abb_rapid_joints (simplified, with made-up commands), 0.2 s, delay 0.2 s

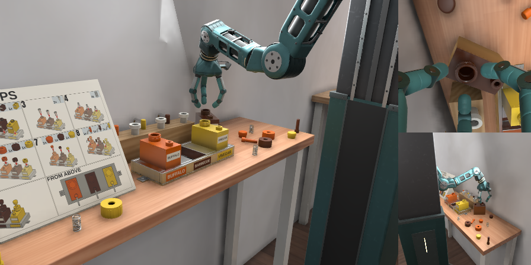R joints 82 20 89 -21 -76 -148, 109 -469 123, 0 0 -100, 42 91 1, 47, tips 0 -32 152, 27 16 152, -27 16 153. Torso joints 813. Base. Camera 826 513 397, -55 -78 -30, -82 57 4
MoveAbsJ [81.9,20.2,89.4,-20.9,-75.6,-148.0], v10, fine, tool0;
g_MoveTo 46.7;
Set_thumb [0.0,-31.9,152.5];
Set_index [27.3,15.8,152.1];
Set_middle [-27.3,15.8,152.7];
Set_torso [813.4];
Set_base [0.0,0.0,0.0];

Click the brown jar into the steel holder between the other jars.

MoveAbsJ [81.6,19.5,88.3,-21.4,-73.8,-147.1], v50, fine, tool0;
g_MoveTo 46.5;
Set_index [27.0,16.1,151.4];
Set_middle [-26.6,15.7,152.2];
